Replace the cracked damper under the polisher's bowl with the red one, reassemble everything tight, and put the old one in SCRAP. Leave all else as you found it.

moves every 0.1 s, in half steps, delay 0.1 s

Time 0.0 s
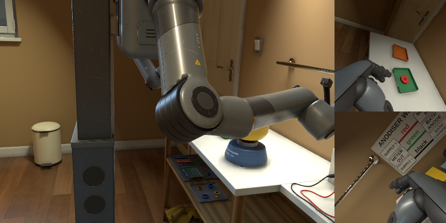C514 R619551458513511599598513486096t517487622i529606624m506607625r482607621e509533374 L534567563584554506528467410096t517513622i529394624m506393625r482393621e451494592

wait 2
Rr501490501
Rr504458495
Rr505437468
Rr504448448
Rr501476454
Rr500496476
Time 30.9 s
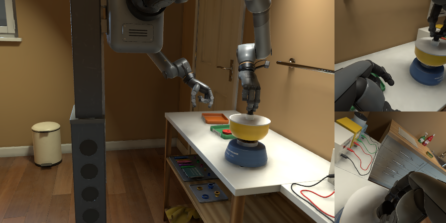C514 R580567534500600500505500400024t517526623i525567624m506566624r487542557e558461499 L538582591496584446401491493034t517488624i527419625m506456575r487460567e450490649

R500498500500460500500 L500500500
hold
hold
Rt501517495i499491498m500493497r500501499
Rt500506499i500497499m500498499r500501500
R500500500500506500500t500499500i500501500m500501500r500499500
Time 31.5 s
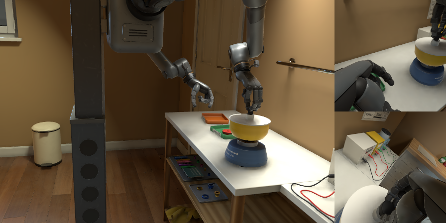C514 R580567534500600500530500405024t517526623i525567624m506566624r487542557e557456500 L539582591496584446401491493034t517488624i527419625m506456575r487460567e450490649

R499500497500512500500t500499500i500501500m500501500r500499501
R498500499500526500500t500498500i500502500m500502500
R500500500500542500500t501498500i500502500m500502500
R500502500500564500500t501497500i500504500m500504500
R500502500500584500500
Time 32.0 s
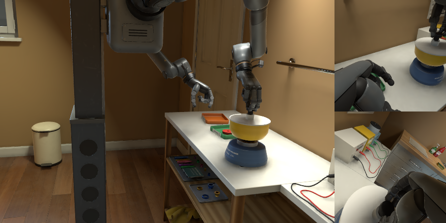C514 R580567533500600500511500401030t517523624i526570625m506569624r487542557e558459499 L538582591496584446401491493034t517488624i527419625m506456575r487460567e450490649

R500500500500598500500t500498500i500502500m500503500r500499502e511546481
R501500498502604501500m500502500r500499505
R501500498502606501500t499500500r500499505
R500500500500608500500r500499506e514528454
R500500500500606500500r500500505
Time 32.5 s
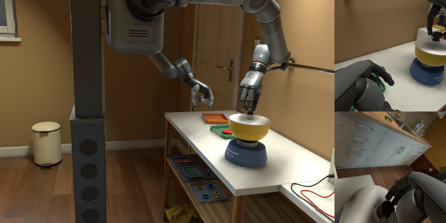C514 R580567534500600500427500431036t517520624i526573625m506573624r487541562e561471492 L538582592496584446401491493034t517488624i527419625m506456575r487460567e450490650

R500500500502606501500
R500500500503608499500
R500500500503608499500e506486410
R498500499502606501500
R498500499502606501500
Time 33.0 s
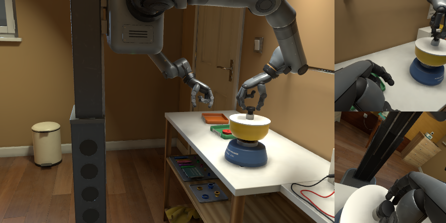C514 R580567534500600500403500526036t517520624i526573625m506573624r487541566e564472473 L539582591496584446401491493034t517488624i527419625m506456575r487460567e450490650

R498500499501608498500
R500498500501608498500
R497498501501608498500
R497498501501608498500
R498498503501606498500
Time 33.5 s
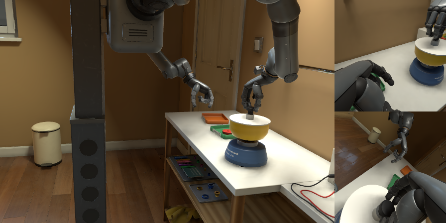C514 R581568534499600499472501596036t517520624i526573625m506573624r487541566e560466450 L538582591496584446401491493034t517488624i527419625m506456575r487460567e450490649

R498498503501606498500
R498498503502608497500e500460524
R499498502502608497500e503496517
R495500497498606499500e507538507
R493500495496606499500t501502500 L500498500
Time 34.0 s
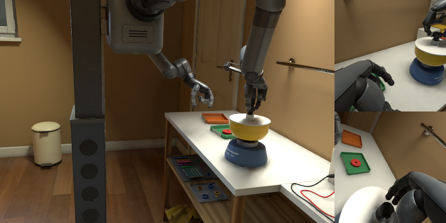C514 R581567534499600501568500573037t516519624i526573625m506573624r487541566e558458450 L538582591496584446401491493034t517488624i527419625m506456575r487460567e450491650

R495500497496606499500
R496500502497604498500e520536567
R493498503497590498500
R493498503497570498500e509526554
R497498501498540499500
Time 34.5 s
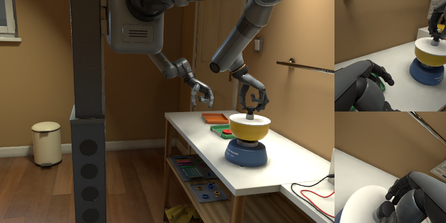C514 R580568534499600501599501486036t517521624i526573625m506573624r487541566e562468461 L538582592496584446401491493034t517488624i527419625m506456575r487460567e450490650

hold
R498498499
hold
L500500500
hold
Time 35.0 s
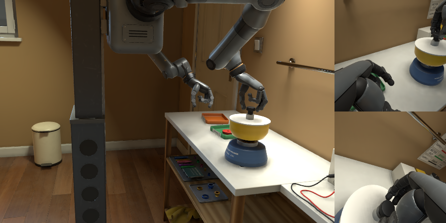C514 R580568533499600500595501468036t517521624i526573625m506573624r487541566e563470465 L538581591496584446401491493034t517488624i527419625m506456575r487460567e450490650

Rt500505500i500495500m500495500
R500498500499500497500
R500498500499498497500t500505500i500495500m500495500
R500500500500494500500t500500499i500499500m500495500
R502500501500484500500t500501500m500499500
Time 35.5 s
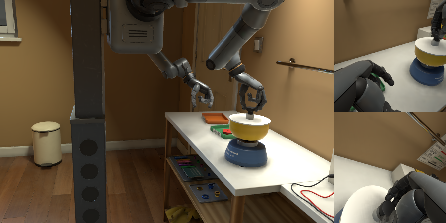C514 R580567534501600500595499470028t517524624i526569625m506568625r487541566e563470465 L538581591496584446401491493034t517488624i527419625m506456575r487460567e450490650

R500500500500470500500t501510498i500495499m500497499r500500499
R500498500500450500500t501520495i499491498m500493497r500500497e494478469
R500498500500430500500
R503496499500414500500t501520494i499490497m500491496r500500497e485470444
R503496499500400500500t502522493i499489497m500490496r500500497
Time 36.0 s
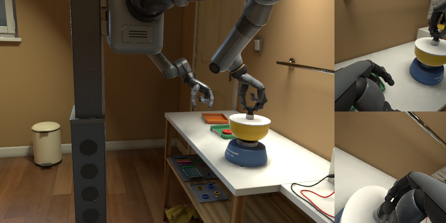C514 R580567534500600499600500506025t517526623i525568625m506567624r487541564e562466459 L538582591496584446401491493034t517488624i527419625m506456575r487460567e450490650

R504496501500392500500t503524493i499488497m500489496e479470442
R504496501500390500500t503524492i499489497r500500497
R503496502500390500500
R503496502502390501500m500490496r500500497
R503496502502390501500
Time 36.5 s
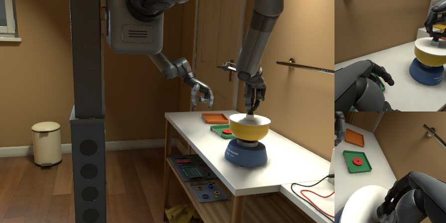C514 R580567534501600499549500587024t517526623i525567624m506566624r487541560e557460447 L538581591497584446401491493034t517488624i527419625m506456575r487460567e450490650

R503496502500392500500e514508536
R502496504500392500500t501524492r500501498
R502496504499390502500 L499500502
R502496504499390502500
R501496506500390500500e515534581
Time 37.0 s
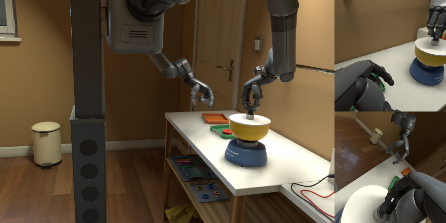C514 R580567533500600500450500587024t517526623i525567625m506567624r487542557e561463457 L538581591496584446401491493034t517488624i527419625m506456575r487460567e450490650

R501496506500390500500
R499496504498392499500
R499496504498392499500
R499496504498390499500e493522580
R498496503498392499500
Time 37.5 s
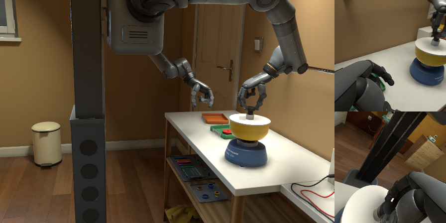C514 R580567533500600500400500501024t517526623i525567625m506567624r487542556e563470480 L539582592496584446401491493034t517488624i527419625m506456575r487460567e450490650

R499498502500392500500
R499498502500390500500
R497496501498390499500
R497496501498392499500e485454540
R497498501498392499500
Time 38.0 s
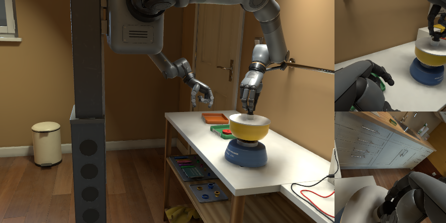C514 R581567534500600500457500410024t516526623i525567624m506567624r487542556e559465497 L538582592496584446401491493034t517488624i527419625m506456575r487460567e450490650

R498496499500402500500
R498496499500418500500
R498496499500444500500
R499496497500476500500
hold
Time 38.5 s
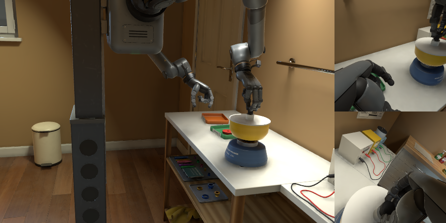C514 R581567534500600499528499404024t516526623i525567624m506567624r487542556e557457500 L538582592496584446401491493034t517488624i527419625m506456575r487460567e450490650

hold
R499498497t501512497i500494499m500494498r500501500
R499498497501504498500t500499500i500499500m500499500r500500501
R498498499501508498500i500501500m500501500r500499500
R498500499502514501500t500499500i500502500m500502500r500499500
R499500502502526501500t500499500i500503500m500503500
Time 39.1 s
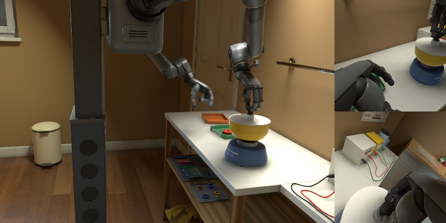C514 R581567533501600499528499404028t516523624i525568625m506567625r487542557e557456500 L538581592496584446401491493034t517488624i527419625m506456575r487460567e450490650

R499500502500542500500t500498500i500503500m500503500
R500502500500564500500t500497500i500503500m500504500e506530499
R500502500502584501500r500500503
R500500500502598501500r500499505
R500502500500604500500t501500500i500501500r500500507
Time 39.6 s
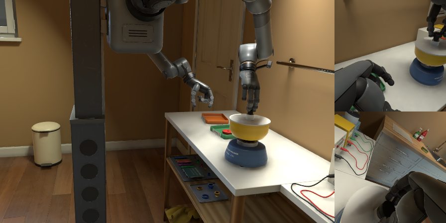C514 R580567534500600500479500402035t516521624i526572625m506572625r487541557e558463499 L538581592496584446401491493034t517488624i527419625m506456575r487460567e450490650

R500500500500606500500r500499506
R500500500502608501500r500500505
R501500498503606499500e516514438
R499500497500606500500
R500500500502606501500
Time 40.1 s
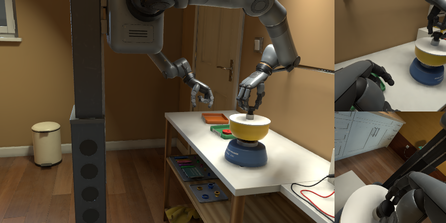C514 R580567534501600499403500475036t517521624i526573625m506573625r487540566e563473483 L538582591496584446401491493034t517488624i527419625m506456575r487460567e450490650

R500498500503608499500
R498500499503608499500
R500498500503606499500e491476407 Le500498500
R498498499501606498500
R497498501501608498500
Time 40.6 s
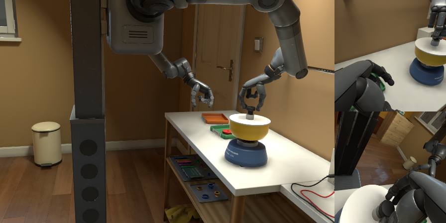C514 R581567534500600499422500562036t517521624i526573625m506573625r487540566e563470463 L538581591496584446401491493034t517488624i527419625m506456575r487460567e450490650

R497500501503608499500
R499500502503608499500
R499498502501606498500
R496496502502606497500
R498496503502608497500e500460524
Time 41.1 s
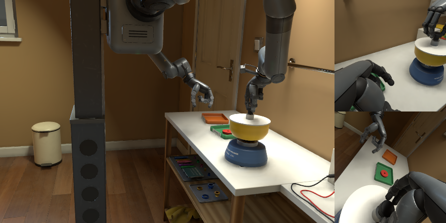C514 R581568534499600499513501599036t517521624i526573625m506573625r487540566e558461448 L538581591496584446401491493034t517488624i527419625m506456575r487460567e450490650

R498498503501606498500e505494521
R496500499498606499500t500501500e509534511
R495500497497606498500
R495500497497608498500
R496500499498604499500
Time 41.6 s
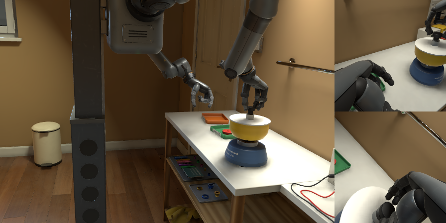C514 R581567534499600501591500541037t516520624i526573625m506573625r487540566e560462452 L538581591497584446401491493034t517488624i527419625m506456575r487460567e450490650

R494498501498588499500e513530562
R495498504497570498500
R496496502497540498500
R496498499498512499500
hold
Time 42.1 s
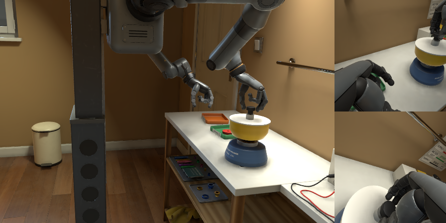C514 R580568534500600500595500469036t517520624i526573625m506573625r487540566e563470465 L538582592496584446401491493034t517488624i527419625m506456575r487460567e450490650

hold
R500498500t500503500i500497500m500497500
Rt500505500i499495500m500495500
R501498503500494500500t500505500i499495500m500495500
R501498503500488500500t500505500i499494500m500495500
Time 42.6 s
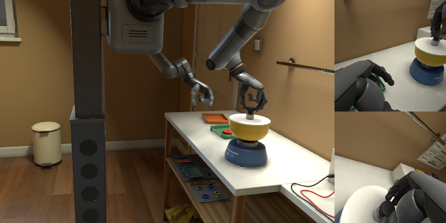C514 R580567534500600500595500468031t517523624i526571625m506571625r487540566e563470465 L538581592496584446401491493034t517488624i527419625m506456575r487460567e450490650

R500498500500478500500t500499500i500499500m500495500
R501498498500462500500t501506499i500497499m500498499
R500498500500440500500t501516496i499493498m500494497r500500498e492474466
R500498500500420500500t502524493i499490497m500492496r500500497
R502496501500404500500t502525492i499489497m500491496e482468437
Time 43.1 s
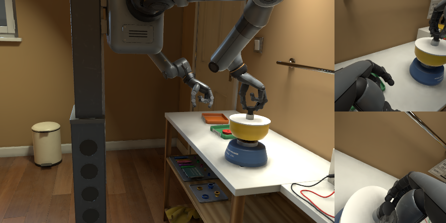C514 R580567534500600500600500498026t517524624i525567625m506567624r487541566e562467460 L538582591496584446401491493034t517488624i527419625m506456575r487460567e450490650

R502496501500396500500t502525492i499488497m500490496r500500497
R503496502500392500500r500500497e481472450
R503496502502390501500
R503496502502390501500r500500497
R503496502500390500500
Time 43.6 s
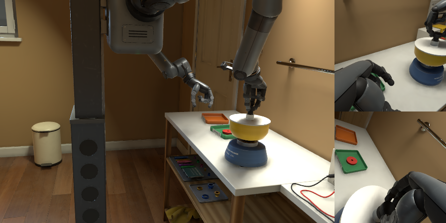C514 R580567534500600499558501582025t516525624i525567625m506566624r487541561e558460447 L538581591496584446401491493034t517488624i527419625m506456575r487460567e450490650

R503496502500392500500
R502496504500390500500r500501498e517512546
R502496504500390500500
R502496504499392502500
R502496504499392502500r500501499e517534577
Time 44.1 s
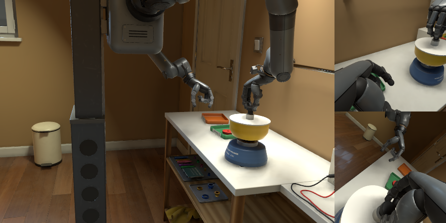C514 R580567533501600500449500586024t516526623i525567625m506566624r487541558e562463460 L538581591496584446401491493034t517488624i527419625m506456575r487460567e450490650

R501496506500392500500
R501496506500392500500
R499496504498390499500e501528590
R499496504498390499500 L500500500
R499496504500392500500
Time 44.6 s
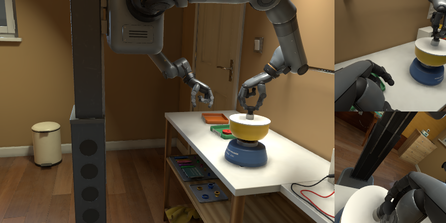C514 R580567533500600500401500511024t516526623i525567625m506566624r487542557e563470477 L539581591496584446401491493034t517488624i527419625m506456575r487460567e450490650

R499496502500390500500
R499496502498390499500
R499496502499392497500
R497496501500392500500e487464533
R497496501500390500500e491464520
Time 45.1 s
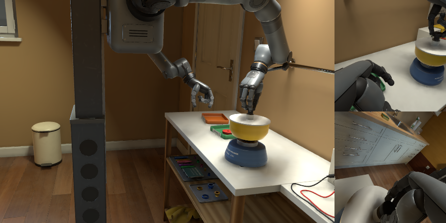C514 R581567534500600500448500415024t516526623i525567625m506566624r487542557e560466496 L539582592496584446401491493034t517488624i527419625m506456575r487460567e450490650

R499496502498396499500
R498496499501410498500
R498496499500428500500
R498496499500458500500
R500496500
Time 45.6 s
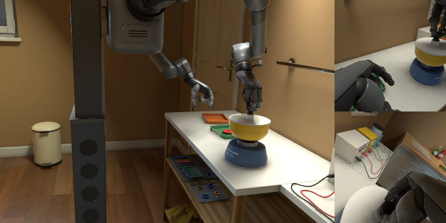C514 R581567534500600500524500403024t516526623i525567625m506566624r487542557e558458498 L539582592496584446401491493034t517488624i527419625m506456575r487460567e450490650

hold
hold
Rt501512497i500494498m500495498
R500496500500502500500t501500500i500499500m500499500
R498496499500506500500t500499500i500501500m500501500
R498498499500512500500t500499500i500502500m500502500
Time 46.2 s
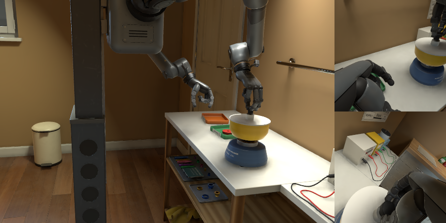C514 R581567534500600500529500404027t516524624i525568625m506567625r487542557e558457498 L539582591496584446401491493034t517488624i527419625m506456575r487460567e450490650

R500500500500526500500t500499500i500502500m500502500
R500500500500542500500t500498500i500503500m500503500
R500502500500564500500t501496500i500504500m500504500r500499503
R500502500502584501500t501497500r500498506 L500500500
R500502500502598501500r500498507
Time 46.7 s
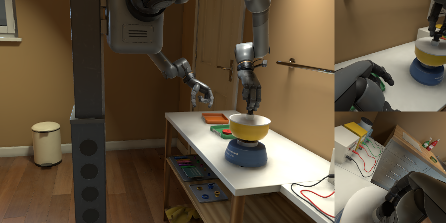C514 R580566534501600499488500401035t516521624i526572625m506572625r487542559e559465497 L538582592497584446401491493034t517488624i527419625m506456575r487460567e450490650

R500500500500608500500r500499506
R498500499500612500500t500501500e513536463
R499500497502612501500r500500502
R501500498503612499500
R501500498501612498500r500500501
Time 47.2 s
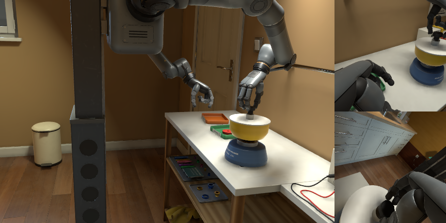C514 R580567534500600499413500450036t517520624i526573625m506573625r487540566e562473489 L538582592496584446401491493034t517488624i527419625m506456575r487460567e450490650

R500500500502612501500
R500500500503612499500e502488402
R498500499501612498500
R498498499503614499500
R497498501503612499500
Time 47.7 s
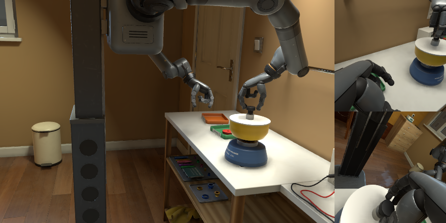C514 R581567534500600499421501561036t517521624i526573625m506573625r487540567e562471459 L539582592496584446401491493034t517488624i527419625m506456575r487460567e450490650

R497498501503612499500e477464421
R499498502501612498500
R499498502501612498500
R495498504502612497500
R495498504502612497500
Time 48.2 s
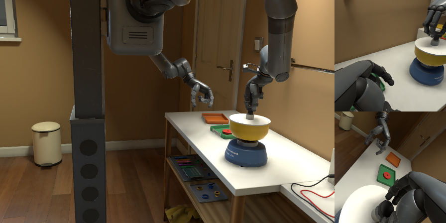C514 R581567534499600499517501599036t517521624i526573625m506573625r487540567e558459448 L538581591496584446401491493034t517488624i527419625m506456575r487460567e450490650

R498498503502612497500e508462544
R500498500501612498500e510516517
R496502495498612499500e514552515
R495502494496608499500
R494500498496594499500
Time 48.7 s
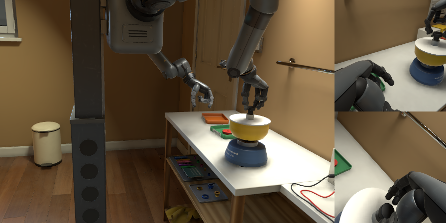C514 R581567534499600502591500542038t516519624i526573625m506573625r487540567e560460454 L538582591496584446401491493034t517488624i527419625m506456575r487460567e450490650

R494498501497572498500
R494498501497540498500
hold
hold
hold
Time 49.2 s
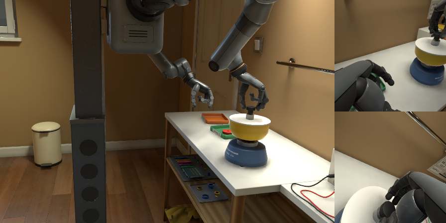C514 R580567534500600500599500489036t517521624i526573625m506573625r487540567e563466463 L538582592496584446401491493034t517488624i527419625m506456575r487460567e450490650

Rt500503500i500496500m500497500
Rt500505500i499494500m500495500
R499500502501496498500t500505500i499494500m500495500
R500500500501490498500t500501500i499494500m500495500e499494494
R501498498500476500500t501499500i500499500m500495500
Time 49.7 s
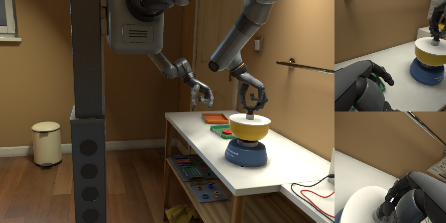C514 R580567534500600500600500490029t516524624i525569625m506569625r487540567e562466462 L538582592496584446401491493034t517488624i527419625m506456575r487460567e450490650

R501498498500462500500t501506499i500496499m500498499
R500500500500440500500t501517496i499492498m500496498r500500498e490478464
R499498502500420500500t501524493i499488497m500493497r500500497e485484441
R500496500500404500500t502524493m500492497
R502496501500390500500t503525492i499487496m500491496r500500497
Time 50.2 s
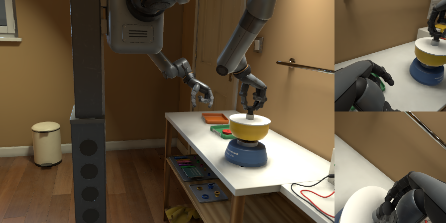C514 R580567534500600500594500535025t516525623i525567625m506566624r487540565e560462454 L538582592496584446401491493034t517488624i527419625m506456575r487460567e450490650

R503496502500386500500r500500497
R503496502500386500500
R503496502500386500500r500500497
R503496502500386500500e512502532
R503496502499386502500
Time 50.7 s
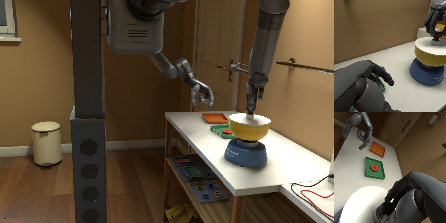C514 R580567534501600500515500599024t516526623i525567625m506566624r487540561e558459448 L538581591496584446401491493034t517488624i527419625m506456575r487460567e450490650

R502496504499386502500r500501498
R502496504500386500500
R501496503500386500500
R499496504498386499500t502524493r500501498e511534590
R501496503498384499500e504538585
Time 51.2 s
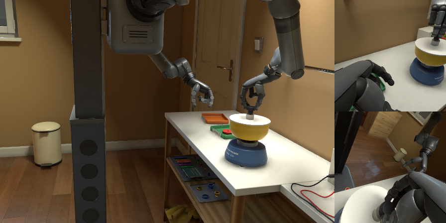C514 R580567533500600501420500559024t517526623i525567625m506566624r487541558e563465466 L539582592496584446401491493034t517488624i527419625m506456575r487460567e450490650

R499496502498386499500
R499496502498388499500
R499496502498386499500
R499496502498386499500e487492561
R499496502498384499500
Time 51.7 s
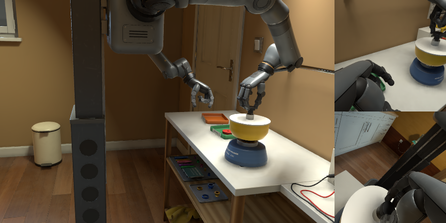C514 R580566533500600500410500457024t516526624i525567625m506567624r487542556e562471488 L539582592496584446401491493034t517488624i527419625m506456575r487460567e450490650

R497496501498388499500
R498494499498388499500
R498492499500390500500
R497496501500404500500
R500498500500426500500
